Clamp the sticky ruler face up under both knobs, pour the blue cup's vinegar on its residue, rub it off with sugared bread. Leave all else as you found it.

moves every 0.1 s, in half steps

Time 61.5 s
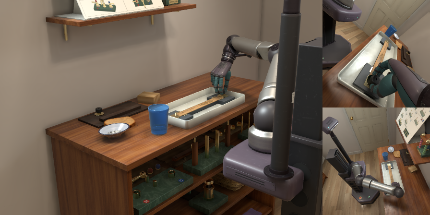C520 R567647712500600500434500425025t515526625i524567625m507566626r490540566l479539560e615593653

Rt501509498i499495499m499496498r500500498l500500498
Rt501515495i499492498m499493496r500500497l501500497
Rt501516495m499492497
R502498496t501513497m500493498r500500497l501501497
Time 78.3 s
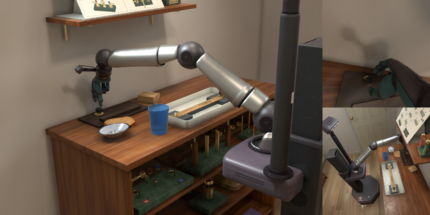C520 R428641669500600500465500594044t515517624i524576625m506577625r490540566l479539560e523580610

R501510503
R500524504
R500538504
R500544504
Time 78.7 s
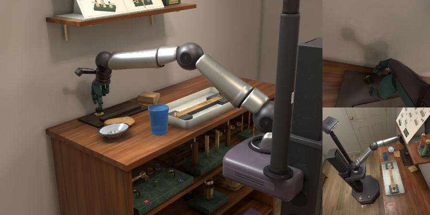C520 R428643670500600500465500594044t515517624i524576625m506577625r490540566l479539560e522581611

R501540503t501505499i499498500m500497499l500500499
R502530501500500500500t500502500m500498500l501500500
R503516499t501506499m500497499r500500499l500500499
Rt500499501i500501501m500501501r499500500l500500501
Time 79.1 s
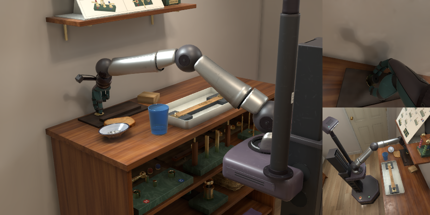C520 R428650670500600500465500594039t515520624i523575625m506574625r490540566l479539559e521583611

Rt500505500i500498500m500498500r500500499l500500499
Rt500503501i500495501m500495501r500500501l500500501
Rt500501500i500497500m500498500
Rt500504499i500497499m500497499r500500499l501500500
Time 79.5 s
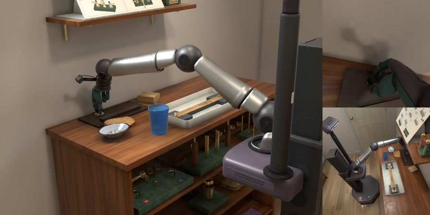C520 R428651670500600500465500594032t515524624i523571626m506571625r490540566l478539560e521583611

Rt500504500i500494500m500495500r499500500
Rt500503500i500495500m500495500r499500500
Rt500502500r500500501
Rt500499500m500499500
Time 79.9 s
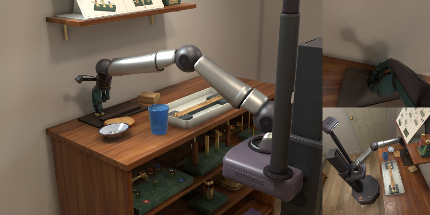C520 R428651670500600500465500594026t515527624i523567626m506567625r489540566l479539559e521583611

Rt500506499i500496499m500497499r501500499l500500499
Rt501513497i499493498m500494498r500500497l500500497
Rt501517495i499492498m500493497
Rr500500497
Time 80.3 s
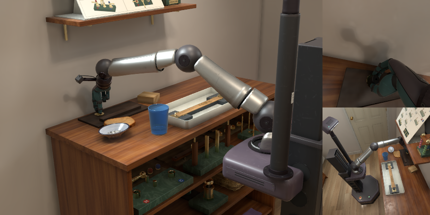C520 R428651670500600500465500594022t515528624i523566625m506565625r490540564l479539557e521583611

Rt502516496i499491498m500493498r500500497l501501497
Rt502515496
Rr500500497
Rr500500497l500500498
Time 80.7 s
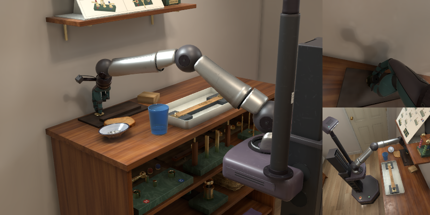C520 R428651670500600500465500594022t515529624i524566625m506565625r490540561l479540554e521583611

hold
hold
R504478500r500501498l500501498
R509460500500494500500e513488509
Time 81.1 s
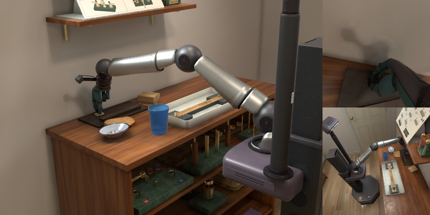C520 R428650670500600500465500594022t515529624i524566625m506565625r490540558l479540553e521583611

R528448495500474500500
R553452490500450500500r499501499l500501499
R574460485500428500500
R585468482500418500500
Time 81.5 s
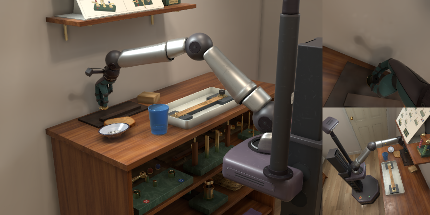C520 R433643669500600500448500585022t515529624i524566625m506565625r490541557l478541551e533571614

R588476479500412500500r500502499
R589480477499410502500
R589482477499410502500
R590482480499410502500e622510590
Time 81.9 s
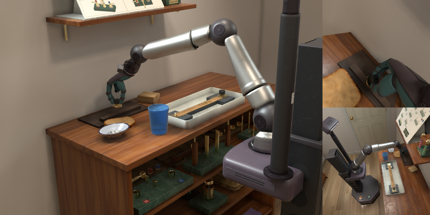C520 R448639665501600500412500547022t515529624i524566625m506565625r490543556l478542551e556562625

R590484480498410499500e614530593
R589486482498408499500
R589488482497408501500
R590490480497408501500
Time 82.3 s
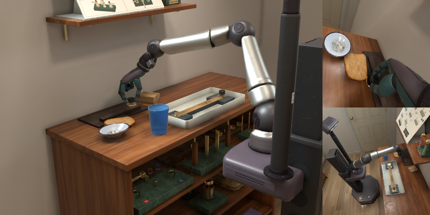C520 R466637661501600501401501487022t515529624i524566625m506565625r490543556l478542551e574568639

R590492480497410501500
R588492479497410501500
R588496479497410501500
R590498480496410498500
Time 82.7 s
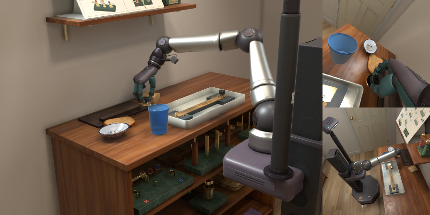C520 R481636658499600501422500437022t515529624i524566625m506565625r490543556l478542551e583576648

R590500480496408498500
R590502480496408498500t503515496m499493497
R590506480498410499500e501534523
R587508481499412497500
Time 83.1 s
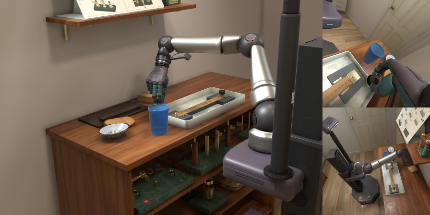C520 R497636654499600501467500405022t516529624i524566626m506565625r490543556l478542551e585582652

R580512482499420497500
R567516486499432497500
R544524490499456497500
R523528494499478497500
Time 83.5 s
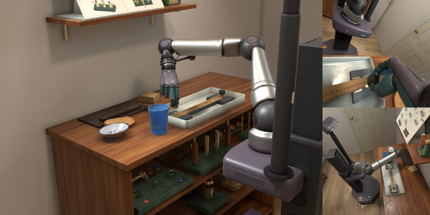C520 R508638652499600501507501400022t516529624i524566626m506565625r490543556l478542551e587585654

R508522498
R503512499498498499500
hold
hold
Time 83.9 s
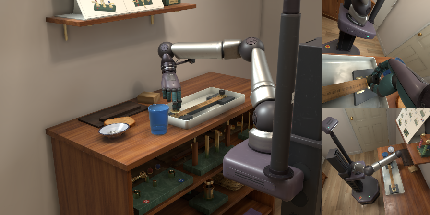C520 R509642651500600500513500401022t516529624i524566626m506565625r490543556l478542551e586586654

hold
hold
hold
R499498497
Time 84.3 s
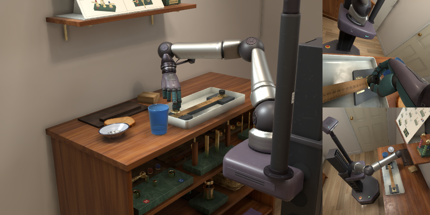C520 R509642651500600500513500401022t516529624i524566626m506565625r490543556l478542551e586586654

Rt501515495
hold
hold
R501502498
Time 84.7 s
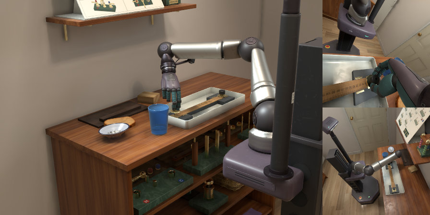C520 R509642651500600500513500401022t516529624i524566626m506565625r490543556l478542551e586586654

R501504498
R501506498
R501506498
R501506498
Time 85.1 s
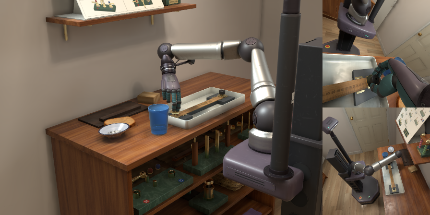C520 R509643651500600500513500401022t516529624i524566626m506565625r490543556l478542551e586586655

R501506498
R501506498
R501508498
R501508498
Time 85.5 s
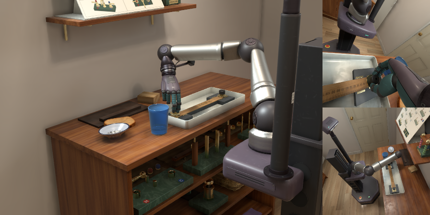C520 R509645651500600500513500401022t516529624i524566626m506565625r490543556l478542551e586587655

R501508498
R501508498
R501506498
R500504500t500515496i499490497m501494498
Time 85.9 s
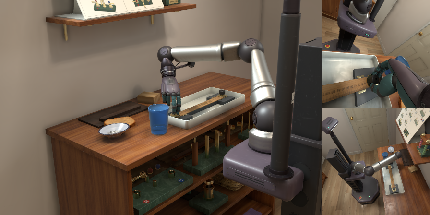C520 R509646651500600500513500401021t516529624i524566626m506564624r490543556l478542551e586588655

hold
hold
R503502499502546501500
R503502499502592501500e581470480
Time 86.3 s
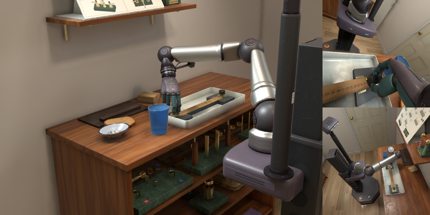C520 R509646651500600500507500400021t515529624i524565625m507564625r490543556l478542551e587587655

R503500499500626500500
R501500498500634500500
R501500498500638500500t504516496i498492498
R502500496499638502500
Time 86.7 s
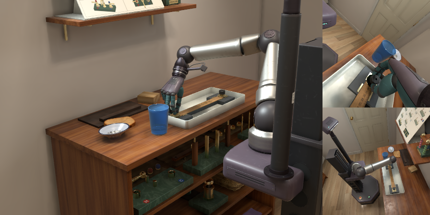C520 R509646651501600500434501425021t513528624i524565625m507564625r490543556l478542551e605576645

R502500496501636503500
R502502496501634503500
R500502496502630501500
R500502496500626500500t505515496i499493498m499495499
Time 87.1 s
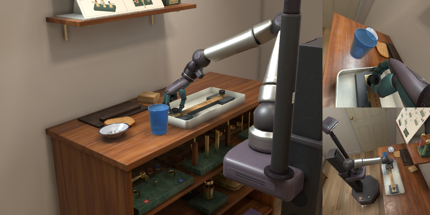C520 R509646651501600500400501498021t513528624i524565625m507564625r490543556l478542551e608555621

R499502497500606500500
R499502497502584501500t505514496
R499502497502566501500m500496498
R500500496502558501500t505514496e446482428
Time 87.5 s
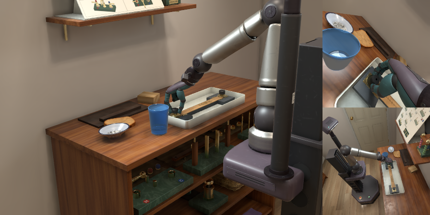C520 R509647651500600500415500553021t514528624i524564625m506564625r490543556l478542551e592543596

R500500496500554500500
R500500496500554500500t506516496m500495499
R497500496501556498500i498492498
R497500496501558498500t506516495
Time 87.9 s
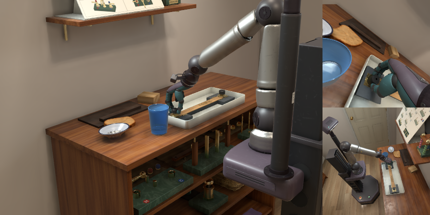C520 R509647650500600499438500578021t514529624i524565625m506565625r490543556l478542551e585542588

R496500498501558498500m500494498
R496500498501566498500t506515496
R496500498501586498500
R496500498501606498500
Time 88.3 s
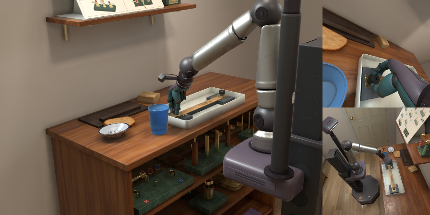C520 R509646650500600499475501597021t515529624i523566625m506565625r490543556l478542551e581542589

R496500500501622498500
R496500500501632498500
R496500500501636498500
R496500500501636498500
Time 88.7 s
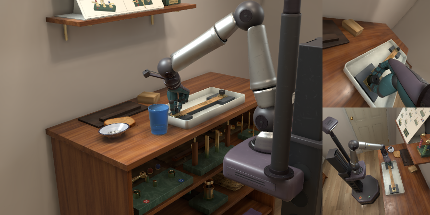C520 R509646651498600500550501587022t515529624i523566625m506565625r490543556l478542551e568546599

R497500501499636497500
R498500499499624497500t504511497i499494498m500496498
R498500499497586496500t501503500i500498500m500499500
Rt500498500i500501500m500501500
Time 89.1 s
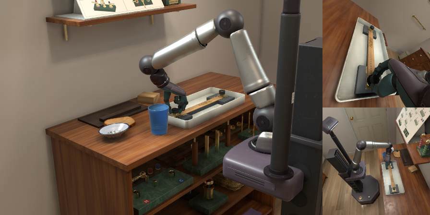C520 R509646651499600501595500530022t515529624i523566625m506565625r490543556l478542551e555553608

Rt500496500i500503500m500503500
R500500500500490500500t501494500i500505500m500505500
R501500498500448500500t501493500i500507500m500507500r500499502l500499501
R501500498500406500500i500505500m500506500r500498506l500498505
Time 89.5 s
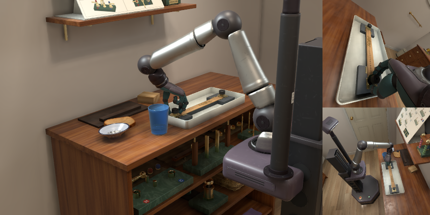C520 R508647651500600500594500534033t515523624i524571626m506571625r490543556l478541551e555553607

R502498496500376500500i500502500m500503500r500498504l500498504
R504498497500366500500r500499507l501499506
R504496497500364500500r500499505
R504498497502366501500l501500504
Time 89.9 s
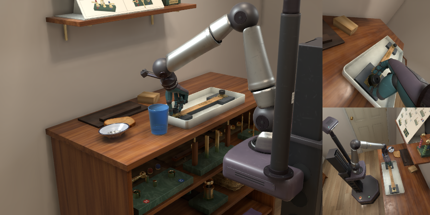C520 R508647651500600499543501590039t515520624i524573626m506574625r490541564l479539557e568546598

R504498497502370501500r500500502
R504498497502376501500r500500501
R503498499502396501500r500500501
R502496501502420501500
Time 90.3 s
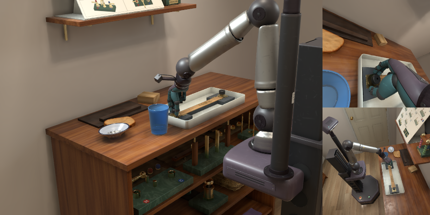C520 R509647650501600499469501595039t515520624i524573626m506574625r490540566l479539559e581542588

R502498501502438501500
R502498501499444502500e523500503
R504498502499446502500
R505498503500446500500
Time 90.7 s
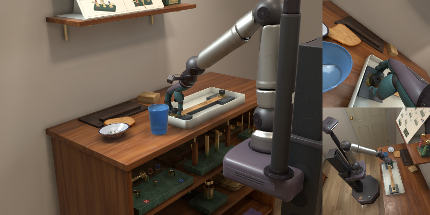C520 R509647650500600499437501577039t515520624i524573626m506574625r490540566l479539559e585542588

R504498502502446501500
R502500501502446501500
R502500501501446503500
R502500501500442500500e560520580
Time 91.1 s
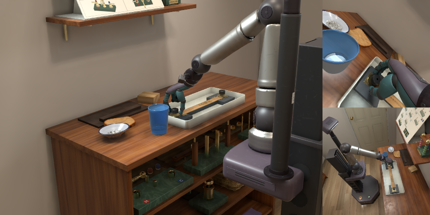C520 R509647650501600500415500553039t515520624i524573626m506574625r490540566l479539559e590543595

R502498501500420500500
R501496503500394500500
R503496504499374502500
R503496504499366502500
